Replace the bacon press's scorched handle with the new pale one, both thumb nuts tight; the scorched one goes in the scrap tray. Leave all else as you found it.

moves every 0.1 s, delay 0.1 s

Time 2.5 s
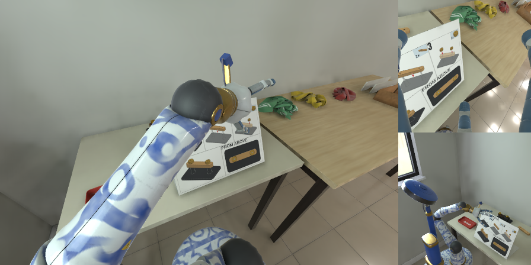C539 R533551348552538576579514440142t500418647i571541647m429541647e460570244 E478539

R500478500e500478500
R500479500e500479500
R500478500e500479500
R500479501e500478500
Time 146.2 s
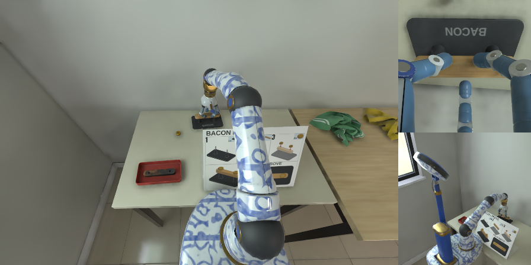C552 R515661415499600503407498537040t500472645i522510644m473517646e534573337 E499552

R507496481500477499500t500497501i504505502m500499501
R509505474499468499500i504505502
R511511469499460499500
R513514467499455499500i502502501
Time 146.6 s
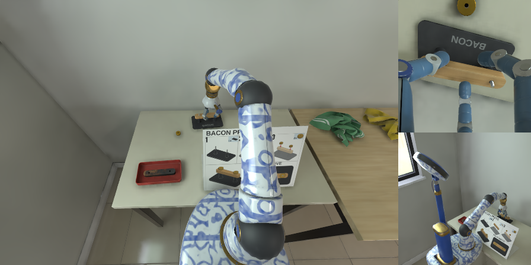C552 R518660408500600503400499508045t500469646i525514646m472517647e538567333 E499552

R511517471499457499500
R508521478499463499500t500499500
R504522487499472499500
R503519494499480499500
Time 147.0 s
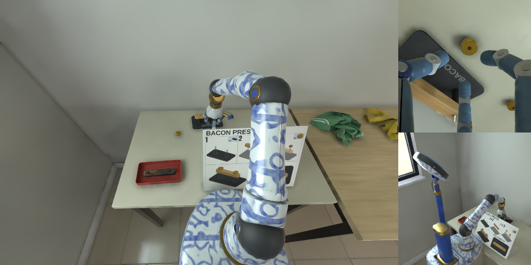C552 R522668396500600501414500450047t500469646i527516646m472516647e545562330 E499552

R501511498499490500500
hold
R500500499500500500500
R500500500
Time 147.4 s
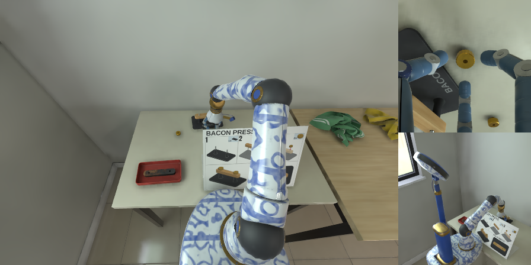C552 R523673394500600500424500435048t500468646i527516647m472516647e547564331 E499552

R500501500t500502500i498499500m503498500
R500505500t500508500i493496500m508495500
R500509500t500511500i490494500m511493500
R499511500t500511500i491495500m505497499
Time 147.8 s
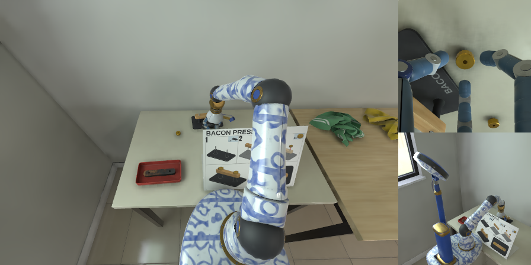C552 R523674394500600500424500435038t500473646i524514647m477513647e547566332 E499552

R499511500t500504500i495497500m505497499
R500509500i499499499
R500506500t500503498i494497497m507496497
Rt500507497i490494495m511494495
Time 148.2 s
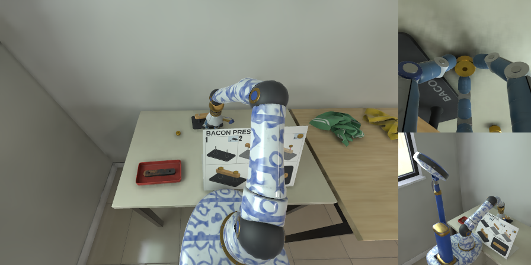C552 R523678394500600500424500435026t500479647i518511647m482510646e546567333 E499552

R500501500t500504499i494497498m507496498
Rt500504498i493496497m508496497
Rt500505498i492496497m509496497
Rt500506497i490495495m511495495
Rt500507497i489494495m512494495
R500499500t500509496i487493493m514493493
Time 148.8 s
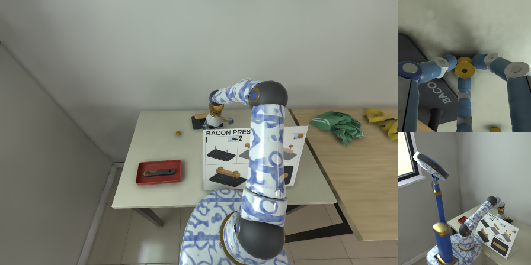C552 R523679394500600500424500435023t500480646i517510646m483509646e546568333 E499552

R500492501500498500500i487493494
R500483503500494500500t500507497i489494495m511494494
R501473510500485500500t500505498i491496497m509495496
R502466519500476500500
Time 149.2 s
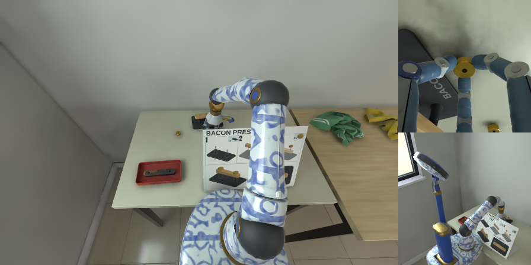C552 R523674395500600500429500430023t500480646i517509646m483509646e548566332 E499552

R503462528500467500500t500506498i490495496m510495496
R504462533500463500500t500507497i489494494m512495494
R504466532501465500500t500509497i488493494m513494494
R504472529501470500500t500509496m514494493
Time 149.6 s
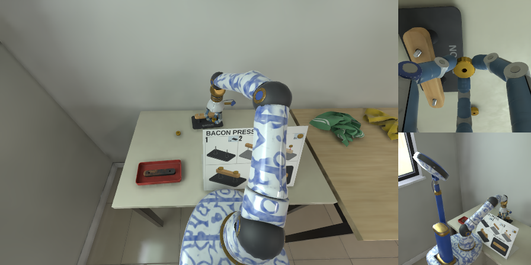C552 R523660405500600500463500407023t500480646i517510646m483509646e549569334 E499552

R502483523500478500500i488493494
R502495518500484500500
R500506511501489500500
R500511505501492499500
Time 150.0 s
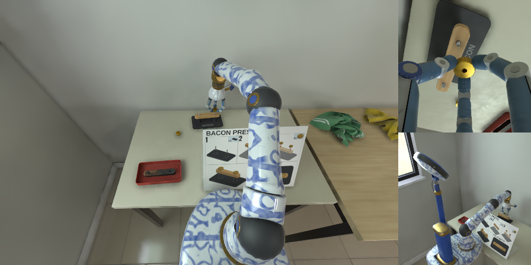C552 R525653416499600499499499400022t500480646i517509646m483509646e547578339 E499552

R500509502501495499500
hold
hold
hold
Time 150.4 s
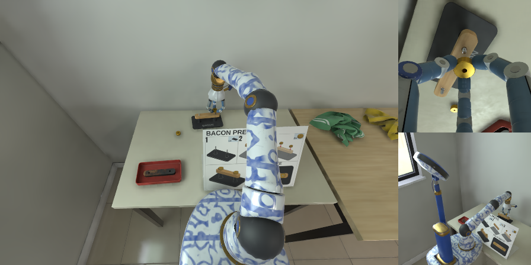C552 R525656417500600500505500400022t500480646i517509646m483509646e547579340 E499552

R501500500
R503501501
R505502503
R505503503
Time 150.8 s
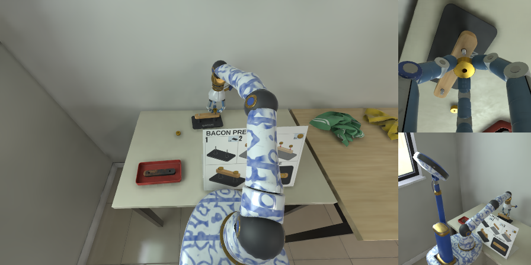C552 R525656417500600500505500400022t500480646i517509646m483509646e547579340 E499552

R504503503
R504503502t500506498i491494496m511495495
R503503502t500505498i492495496m510496495
R501504501
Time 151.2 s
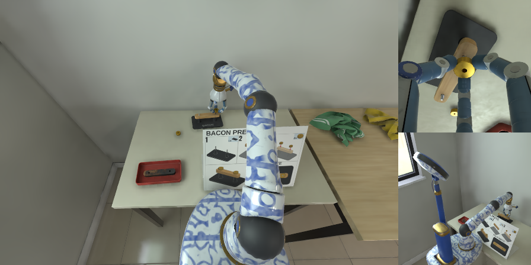C552 R527658418500600500505500400023t500480646i517509646m483509646e547582340 E499552

R500504500m510496496
R500504500
R500505500
R500505500
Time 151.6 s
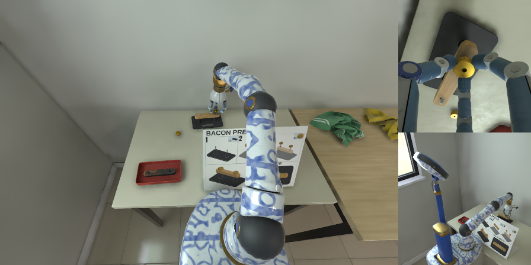C552 R527660418500600500505500400023t500480646i517509646m484509646e547582341 E499552

R500499500t500507497i490495495m511495495
R500499500i489495495
Rt500508497
hold
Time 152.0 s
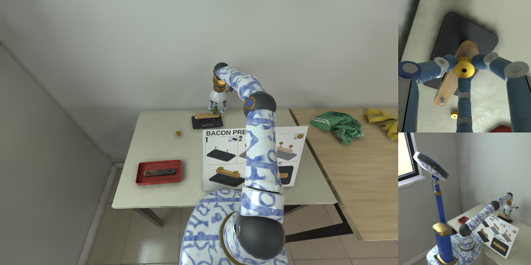C552 R527659418500600500505500400023t500480646i517509646m484509646e547582341 E499552

hold
hold
Rt500506498i491495496m509496496
R500501499
R500502499
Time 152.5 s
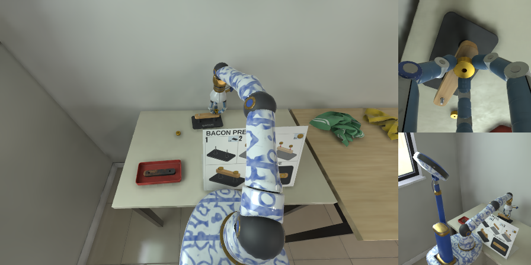C552 R527660418500600500505500400023t500480646i517509646m484509646e547582341 E499552

R500504500t500507497m510496496
R500506500t500508497i489495495m511495495
R500499500t500509496i488494494m512494494
Ri487494494m513494494
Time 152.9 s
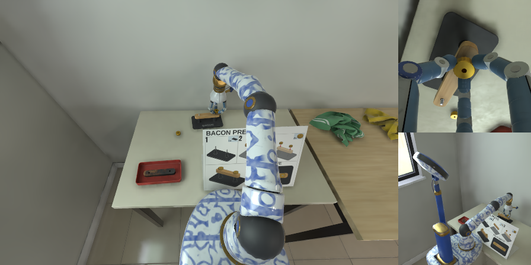C552 R527660419500600501505501400022t500480646i517509646m484509645e547582341 E499552

R500500500
Rt500509496
hold
hold
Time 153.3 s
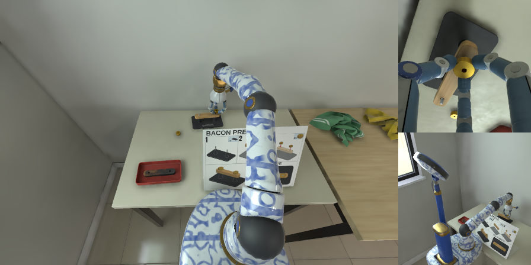C552 R527660418500600500505500400022t500480646i517509646m484509646e547582341 E499552

Rt500506497i492496496m509496496
R499500499
R498499498
R499500499t500506498
R500501500
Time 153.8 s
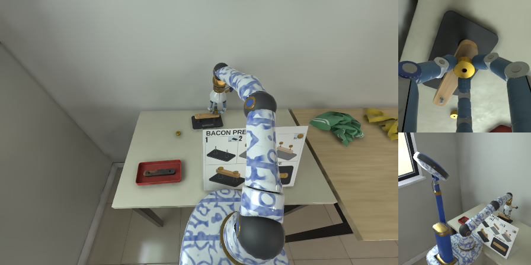C552 R527660418500600500505500400023t500480646i517509646m484509646e547582341 E499552

R500503500
R500504500
R500504500
R500504500
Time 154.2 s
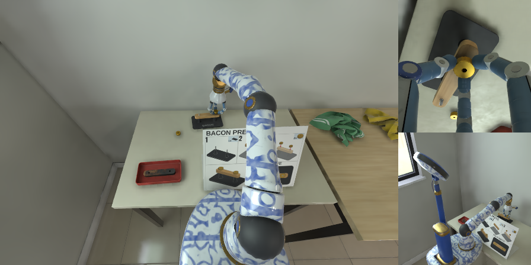C552 R527661418500600500505500400023t500480646i517509646m484509646e547582341 E499552

hold
hold
R500502500499512500500t500509496i489493495m513494494
R500502500499525501500t500510496i487492494m515493493
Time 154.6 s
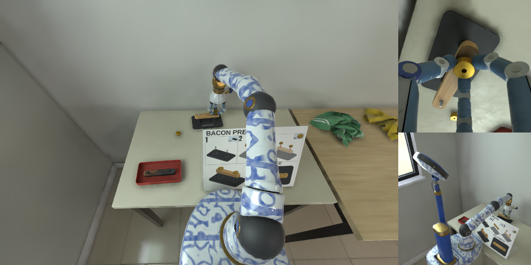C552 R527662418500600500505500400023t500480646i517509645m483509646e547583341 E499552

R500502500499539500500
R500502500500548500500t500510496i486493494
R500501500500554500500m514492493
R501501499499555500500
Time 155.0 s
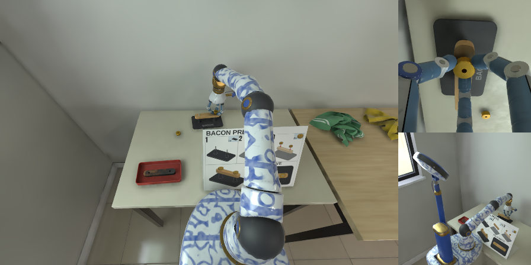C552 R527662418500600501447500415022t500480646i517508646m484509646e545581341 E499552

R500502500499555500500
R500502500499555500500
R500501499499555501500
R500502499499555501500
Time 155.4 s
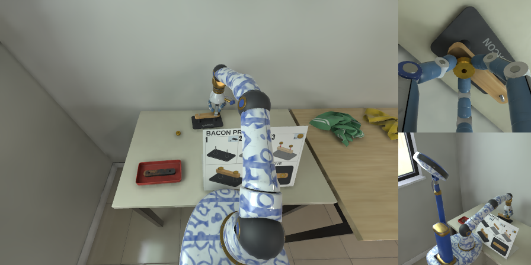C552 R527661418500600500402500478022t500480646i517509646m484509646e541580341 E499552

R500502499499555500500
R500501499499555500500
R500502499499555500500
R500502499499555500500
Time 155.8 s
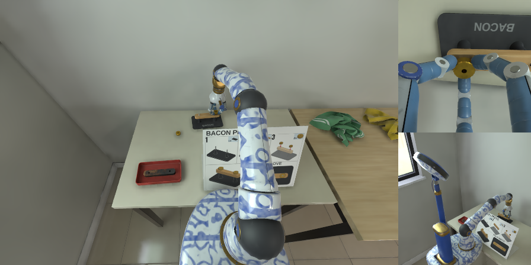C552 R527661418500600500411500546022t500480646i517509646m484509646e539579340 E499552

R500502499499555500500
R500502499499555500500
R499502499499555500500
R499502499499555500500
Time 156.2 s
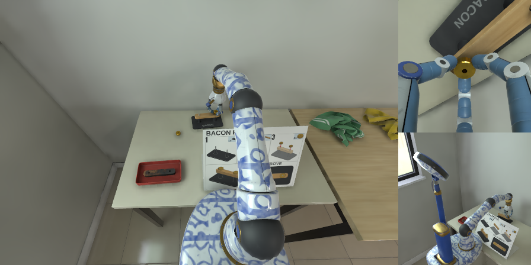C552 R527661418500600500480500598022t500481646i517509646m484509646e534579340 E499552

R499502499500555500500
R499502499500555500500
R499502499499554501500
R499502499499555501500
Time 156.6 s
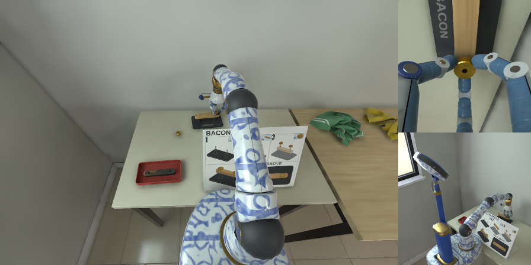C552 R527661418500600500556500583022t500481646i517509646m484509646e531579340 E499552

R499502499499555500500
R499502499500551500500
R499502499500533500500
hold
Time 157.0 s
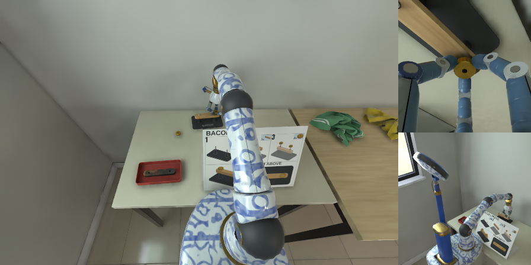C552 R527661418500600500596500529022t500481646i517509646m484509646e528579339 E499552

hold
hold
R500500500
Ri485493493m514491493
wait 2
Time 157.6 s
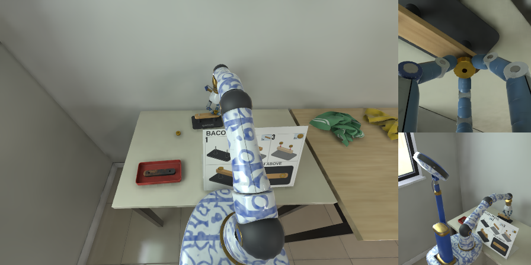C552 R527661418500600500598500519022t500481646i517509646m484509646e528579339 E499552

R500500500
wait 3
R500501500t500507497i490495495m510494495
R499502499500498500500t500502499i497499499m503498499
R499502499500489500500t500499500i501500500m499500500
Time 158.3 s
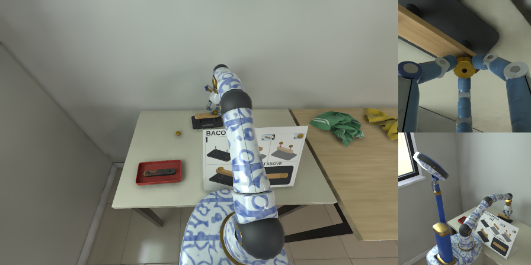C552 R527661418500600500598500519023t500480646i517509646m484509646e528579339 E499552

R500502499500477500500t500498500i501500500m499501500
R500502500500462500500t500498500i501500500m498501500
R500500500500452500500t500497500i502500500m498502500
R500499500500447500500i502500500
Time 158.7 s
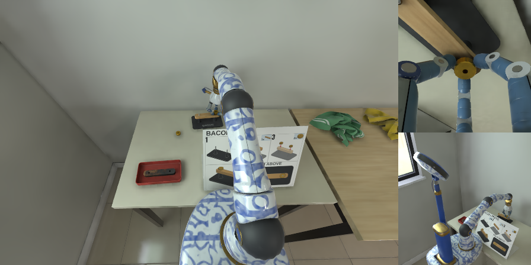C552 R527662418500600500587500549027t500478646i519511647m482510646e529579339 E499552

R501499500501446500500t500499500i501500499m499501500
R501499500501445500500i501501500m498501500
R501499500500445500500t500499500m498501500
R500499500500446500500
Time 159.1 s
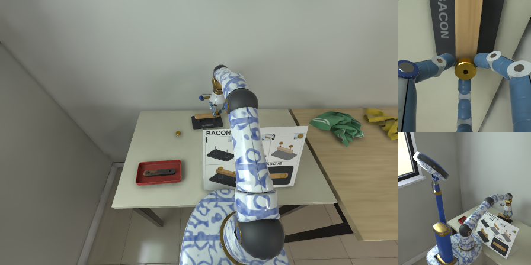C552 R527662418500600500527499596030t500476646i521511646m480511646e533578339 E499552

R500500500500446500500i501501500m499501500
R500499500500446500500
R501499500500445500500
R500500500501445500500
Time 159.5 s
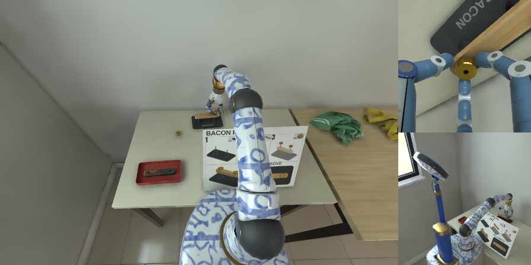C552 R527662418500600500451500587033t500476646i521512646m479512646e536579340 E499552

R500500499501446500500
R500499499501446500500
R501500500500446500500
R500500500500446500500
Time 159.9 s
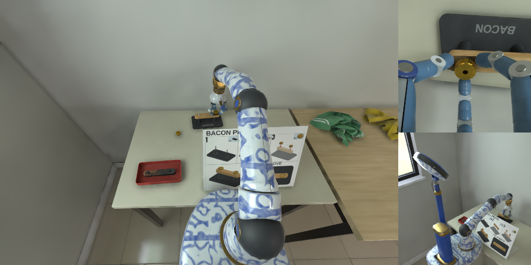C552 R527661418500600500403500525033t500476646i522512646m479512646e540579340 E499552

R500500500501446499500
R500499500501446500500
R500499500501446500500
R501500500501446500500
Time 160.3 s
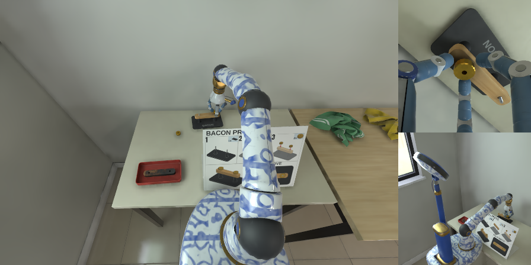C552 R527662418500600500414500449033t500476646i522512646m479512646e543580341 E499552

R500500500501446499500
R500500500500445499500
R500500500500449500500
R501499500500468500500
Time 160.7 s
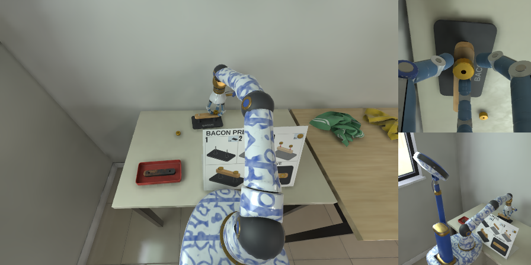C552 R527662418500600500477500403034t500476646i522512646m479512646e545582341 E499552

R501499499501488500500
hold
hold
R499500500t500501500i498499500m502499500
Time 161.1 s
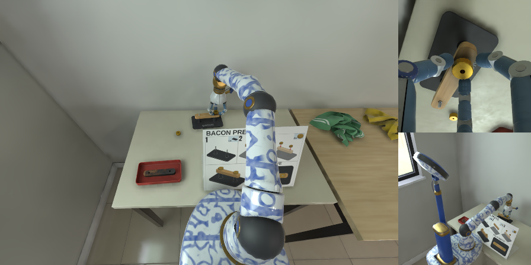C552 R527661418500600500505500400034t500476646i522512646m479512646e547582341 E499552

R499500501500502500500t500503500i496498500m504498500
R499500501500503500500
R499500500500504500500t500503501i496498500m504498500
R499500500500511500500t500503501m500499500
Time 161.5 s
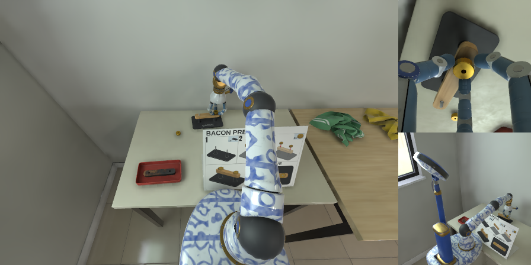C552 R527662418500600500503500400028t500478646i519511646m481511647e546582341 E499552

R500499500499521500500t500501500i497498499m503498499
R500500500499536500500t500504497i493496496m507495496
R500500500500548500500t500507495i489494494m511493494
R500499500500553500500t500509496i488494494m512492494
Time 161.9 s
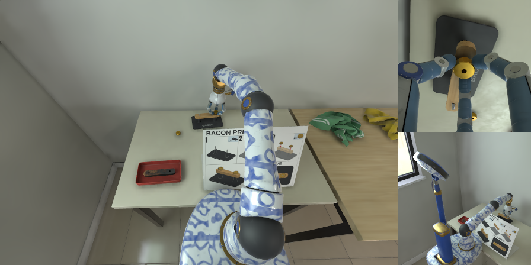C552 R527662418500600500464500407023t500480646i517509646m483510646e544581341 E499552

R500499500500554501500t500509496i487494494m512492494
R501499500499554501500m512492494
R500499500499554500500
R500499500499554500500m512491493
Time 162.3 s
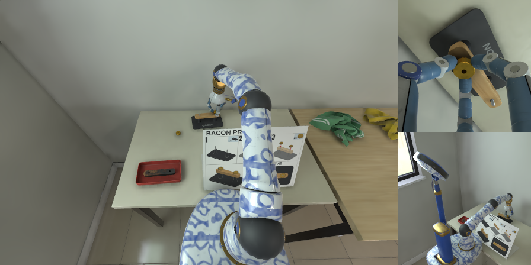C552 R527662418499600500413500452022t500480645i516508645m484510646e542580340 E499552

R500499500500555500500
R501500499499555500500
R501500499499554500500i486495493
R501500499499554500500
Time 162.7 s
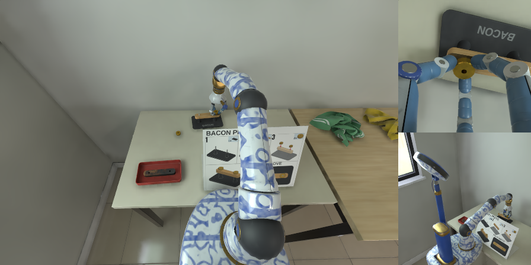C552 R527662418500600500404500528022t500480645i516508646m484510646e539579340 E499552

R501499499499554500500
R500500500499554500500
R500500499500555500500
R501500499500555500500
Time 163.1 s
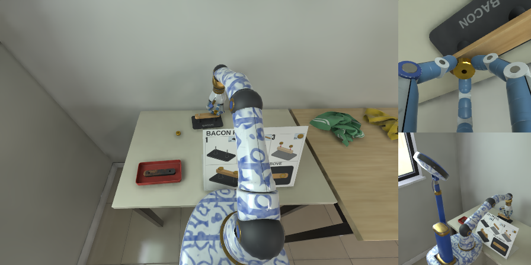C552 R527662418500600500453500588022t500480645i516509645m484510646e535579340 E499552

R501500499499555500500
R501500499499554500500
R500500499499553500500
R500500499500554500500
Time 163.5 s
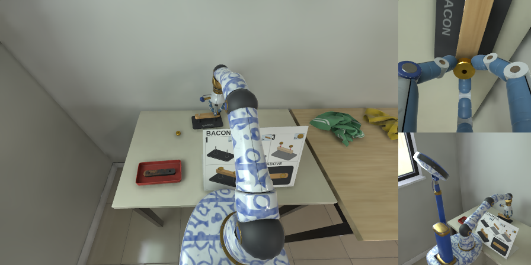C552 R527662418500600500530500595022t500480645i516509645m484510645e531579340 E499552

R500500499500554500500
R500500498499554500500
R500500499499550500500
R500500499500532500500
